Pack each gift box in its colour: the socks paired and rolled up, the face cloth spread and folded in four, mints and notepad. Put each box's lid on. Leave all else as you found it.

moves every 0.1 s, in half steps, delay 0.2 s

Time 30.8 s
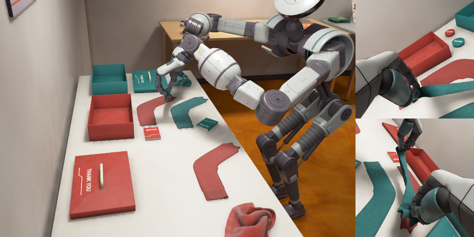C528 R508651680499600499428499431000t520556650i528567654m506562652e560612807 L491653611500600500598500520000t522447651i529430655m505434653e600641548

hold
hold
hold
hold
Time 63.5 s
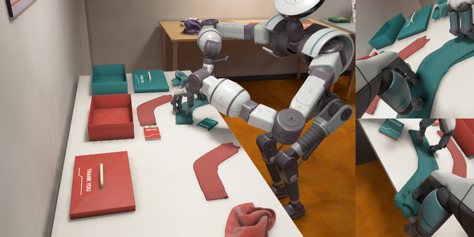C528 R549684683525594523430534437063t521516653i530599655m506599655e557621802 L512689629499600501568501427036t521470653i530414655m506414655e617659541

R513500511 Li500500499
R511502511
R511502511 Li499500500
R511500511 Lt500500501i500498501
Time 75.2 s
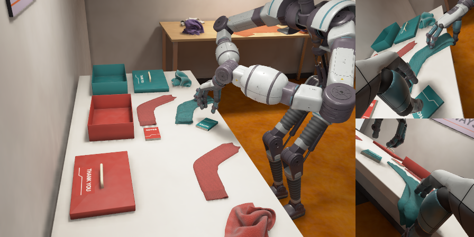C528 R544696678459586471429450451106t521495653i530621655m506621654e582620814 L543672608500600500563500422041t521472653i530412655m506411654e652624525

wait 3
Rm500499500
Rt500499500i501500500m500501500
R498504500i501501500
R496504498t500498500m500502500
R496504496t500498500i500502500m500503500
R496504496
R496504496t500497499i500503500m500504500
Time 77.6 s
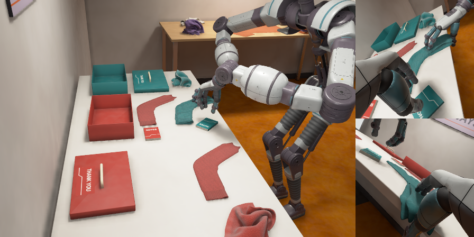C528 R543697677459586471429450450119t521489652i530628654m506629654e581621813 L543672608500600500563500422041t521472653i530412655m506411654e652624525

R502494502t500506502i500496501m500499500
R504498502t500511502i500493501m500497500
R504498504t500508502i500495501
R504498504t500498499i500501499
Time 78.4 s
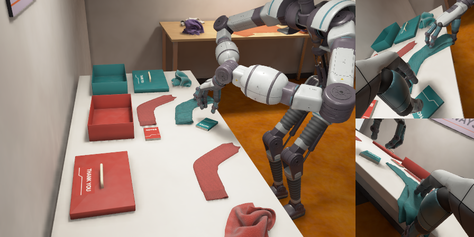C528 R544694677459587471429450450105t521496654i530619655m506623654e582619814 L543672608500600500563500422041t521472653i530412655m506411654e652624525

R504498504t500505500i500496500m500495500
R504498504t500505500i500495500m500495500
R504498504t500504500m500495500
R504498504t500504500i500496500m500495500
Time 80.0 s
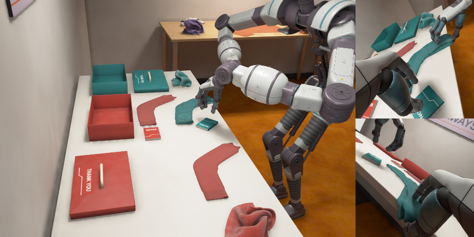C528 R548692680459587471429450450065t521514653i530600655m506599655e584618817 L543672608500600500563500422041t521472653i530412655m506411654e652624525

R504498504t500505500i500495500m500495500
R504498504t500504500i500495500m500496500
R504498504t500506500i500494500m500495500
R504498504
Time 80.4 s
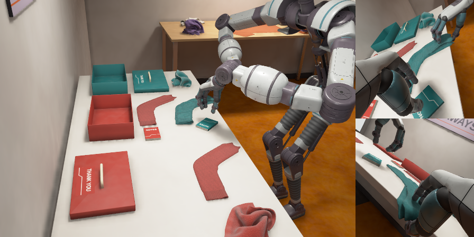C528 R549691681459587471429450450054t522519653i530594655m506593655e585617818 L543672608500600500563500422041t521472653i530412655m506411654e652624525

R504496504t500504500i500495500m500495500e496492502
Rt500504500
R502498502t500504500i500495500m500495500
R504498504t500505500
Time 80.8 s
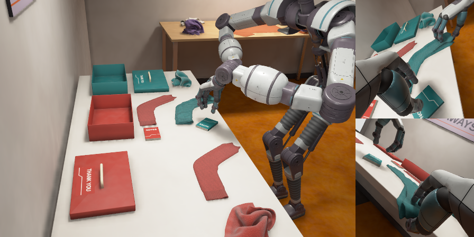C528 R550691682459587471429450450043t522524653i529587655m506588655e585616818 L543672608500600500563500422041t521472653i530412655m506411654e652624525

R504498504t500505500i500496500m500495500
R504500502t500505500i500497500
R504500502t500505500i500496500m500496500
Rt500505500
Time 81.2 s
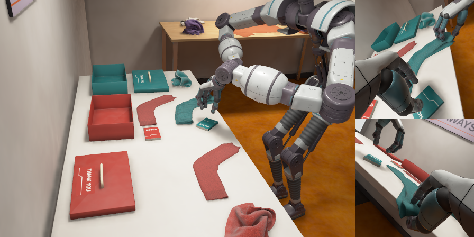C528 R551690682459587471429450450033t522530653i529582655m506583655e585616819 L543672608500600500563500422041t521472653i530412655m506411654e652624525

R502498502t500505500i500496500m500496500
R504498504t499505500
R504500504t499505500i500495500m500495500
R504500502t500505500
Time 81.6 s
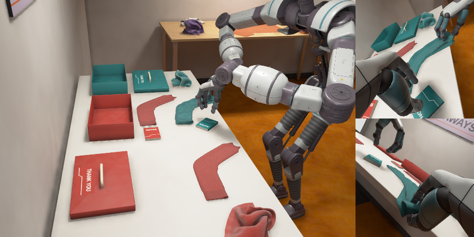C528 R551690682459587471429450450023t522536653i529578655m506579655e586616819 L543672608500600500563500422041t521472653i530412655m506411654e652624525

R504500502t500505499i500496499m500498499
R504500502t501510497i500492498m500496498
R502500502t501514496i500490497m500494498
R502498502
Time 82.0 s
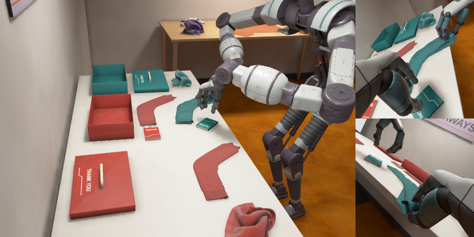C528 R552690683459587471429450450013t521541653i529574655m506575655e586615820 L543672608500600500563500422041t521472653i530412655m506411654e652624525

Ri500494498
Ri500493498m500497499
Rt501508498
Rm500497499
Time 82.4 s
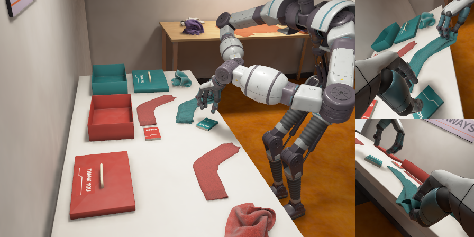C528 R553690683459587471429450450000t522549652i530569654m506570653e587615820 L543672608500600500563500422041t521472653i530412655m506411654e652624525

Ri500492497m500497499
Rt500509497m500496499
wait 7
R494492497507500489500
R487482493514500481500
R485478491516500476500
R487478491516500476500
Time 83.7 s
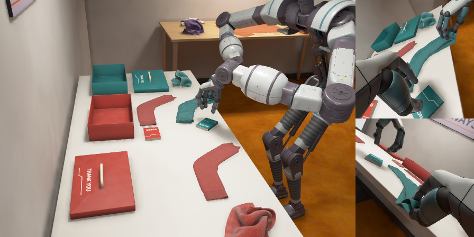C528 R552689683463589474427455449000t522549652i530569654m505568653e586614820 L543672608500600500563500422041t521472653i530412655m506411654e652624525

R485480489518500474500
R481484488522500472500e451470466
R479486486523500470500
R478486484523500468500t501509497
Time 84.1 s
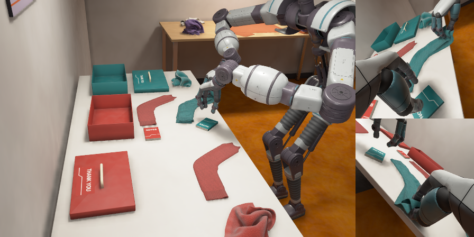C528 R550685681480597486420476444000t522549652i530569654m505568653e580609817 L543672608500600500563500422041t521472653i530412655m506411654e652624525

R478488484521500468500
R481488486521500470500
R481492488522500472500
R481498486520500472500e455480448
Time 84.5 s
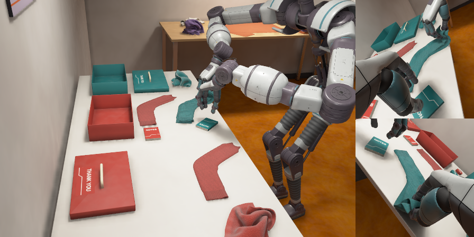C528 R546682679503600502418504443000t522549652i530569654m505568653e568603808 L543672608500600500563500422041t521472653i530412655m506411654e652624525

R481500486520500472500e457482446
R479500486520500474500e459486446
R481502486520500474500
R481502486518500474500
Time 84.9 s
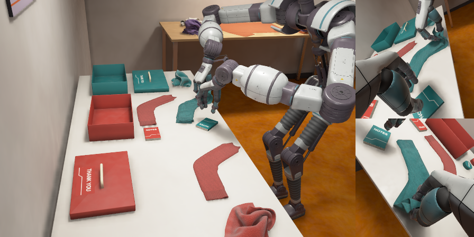C528 R543682677524596517422529445000t522549652i530569654m505568653e559599797 L543672608500600500563500422041t521472653i530412655m506411654e652624525

R481504488514500479500
R485508491513500485500
R487510491511500487500
R487508489509500487500
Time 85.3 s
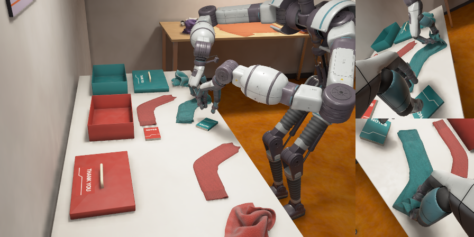C528 R539682674540587528429549449000t522549652i530569654m505568653e552599786 L543672608500600500563500422041t521472653i530412655m506411654e652624525

R485508491511500487500
R487508491509500487500
R491506495505500493500
R498502498
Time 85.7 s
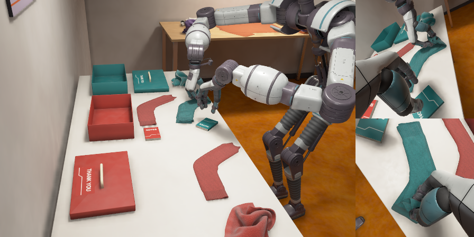C528 R537684672550579535435561454000t522549652i530569654m505568653e547600776 L543672608500600500563500422041t521472653i530412655m506411654e652624525

hold
R500500502500500500500
R500500500
hold
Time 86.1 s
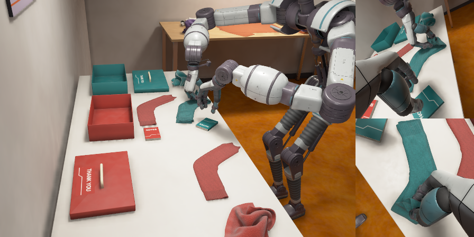C528 R536684672550579536436561454000t522549652i530569654m505568653e547600775 L543672608500600500563500422041t521472653i530412655m506411654e652624525

Rt500506498i499494498m501499500
R498498498t500499500i499500500m500503501
Rt500494501i500504501m500505501
R498498498
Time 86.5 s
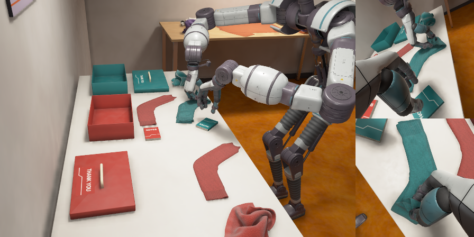C528 R536684672550579536436562455000t522549652i530569654m506568654e547600775 L543672608500600500563500422041t521472653i530412655m506411654e652624525

R498498498t500492501i500507500m500505500
R496498498t500497501i500503500m500502500
R493500495496500504500t500496500i500504500m500504500e498492500
R489502491495500509500t500498500i500501500m500502500
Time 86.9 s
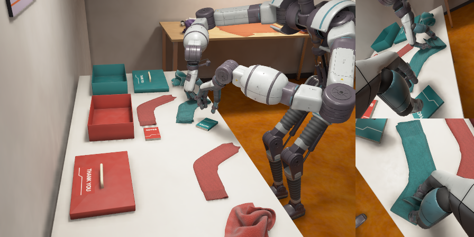C528 R536684672550579536436562455012t522542653i530574654m506574654e547600775 L543672608500600500563500422041t521472653i530412655m506411654e652624525

R485502489493500511500t500496500i500503500m500504500
R485502489493500511500t500498500i500501500m500502500
R485504491493500509500t500496500i500504500m500504500
R485504491491500511500t500498500i500502500m500502500
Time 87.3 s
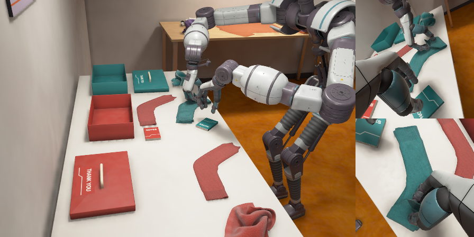C528 R533684669545583532432556452019t521538653i530577654m506578654e547599775 L543672608500600500563500422041t521472653i530412655m506411654e652625525

R485502491489500515500t500497500i500503500m500503500
R489500491488500517500i500502500
R489500491486500517500t500498500i500502500m500502500
R489500491486500519500t500498500i500502500m500502500
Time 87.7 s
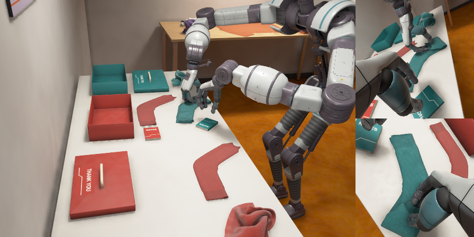C528 R529685667537589527427546449025t521535653i530580654m506581654e548600777 L543672608500600500563500422041t521472653i530412655m506411654e652625525

R489500493488500519500
R489500493488500519500t500498500i500502500m500502500
R489500491486500519500
R491500495486500519500t500498500i500502500m500502500e514504523
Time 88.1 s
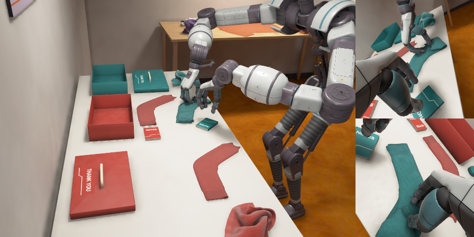C528 R526685665524595518422530445029t521533653i530582654m506583654e550601782 L543672608500600500563500422041t521472653i530412655m506411654e652625525

R502490502486500519500
R513478507486500519500t500498500i500502500m500502500
R517474512486500517500
R517474512486500517500t500498500i500502500m500502500
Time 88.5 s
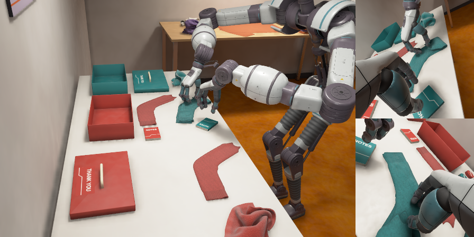C528 R525683664510599507419512443033t521532653i530585654m506585654e553602787 L543672608500600500563500422041t521472653i530412655m506411654e652624525

R517476512488500519500
R515478511488500517500
R511486505491500511500
hold
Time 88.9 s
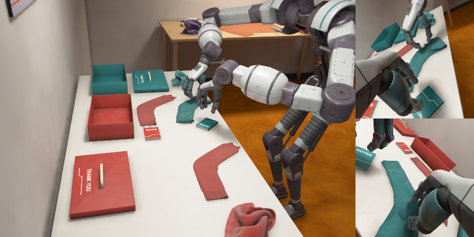C528 R528678666496600498418495442037t521530653i530587654m505587654e559603796 L543672608500600500563500422041t521472653i530412655m506411654e652624525

hold
hold
R500502500505500491500t501497500i500502500m500502500 L473508513t500499500
R502504498511500485500 L448516527500498500500i500501500m500501500
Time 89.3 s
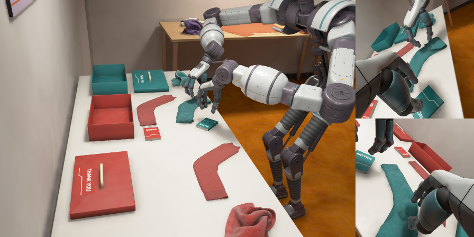C528 R529676667493600495419491443037t521530653i530587654m505587654e561604799 L543672608500600500563500422041t521472653i530412655m506411654e652624525

R500506496513500485500t500494500i500505500m500505500e478484474 L435522534t501496500i500502500
R499506494513500485500t500498500i500502500m500502500 L435522532500496502500t500499500i500501500
R499504494510500483500t500496500i500504500m500504500 L437518532t500498500i500501500
R504504496510500483500t500498500i500502500m500501500 L439518532500498502500t500495499i500504499m500502499
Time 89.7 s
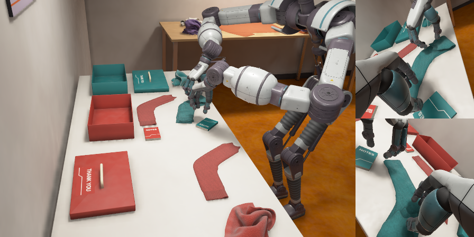C528 R529678666502600502418503443045t521526653i530590655m505591654e558602795 L532676613500600501564500423038t521470653i530413654m506412654e643627530

R502504498513500485500t500495500i500505500m500504500 L439518532500498502500t500501500i500499500m500499500
R502506496511500485500t500498500i500501500m500501500 L442520529t500497500i500502500m500501500
R502514500t500496500i500504500m500504500 L463524517500498502500t501494499i500504500m500502500
R506520503502500496500t500499500i500501500m500502500 L486530505t501490498i500506499m500504499
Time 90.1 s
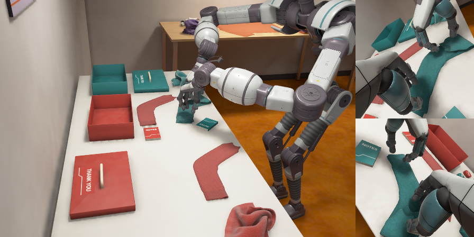C528 R530679666514598510420517443052t521522653i530594655m505594654e554600790 L519680620500600501565501424035t521468653i530414654m506413654e631631539

R511522505t500495500i500505500m500505500 L502530500t500503500i500499500m500499500
R508518503t500493500i500506500m500506500e500502500 L504526502m500500501
R504512502 L502518500i500496501m500499501
hold
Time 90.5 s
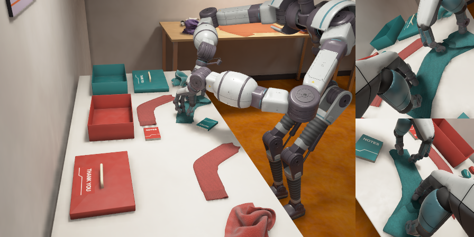C528 R532683666518598512420521444059t521519653i530598655m505598654e554602788 L516686622499600501566501425028t522464652i530417654m506414654e628634543

hold
L500500500
hold
hold
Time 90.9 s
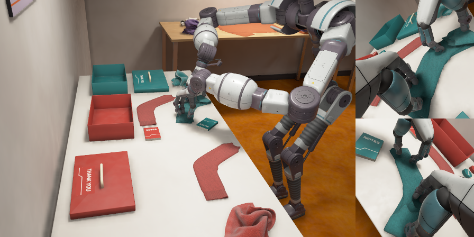C528 R532684666517598512420521444068t521514653i530602655m505602654e554601788 L515687622499600501566501425035t521469653i530414655m506414655e629635543

L500508500
L500512500
L500510500
hold
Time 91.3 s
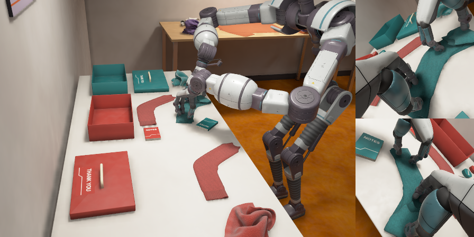C528 R532684666517598512420521444068t521514653i530602655m505602654e554601788 L516689622499600501566501425035t521469653i530414655m506414655e629635543

hold
L500502500t500501501
L500504500
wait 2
R504508504
R509512507
R511510509 Lt500502500
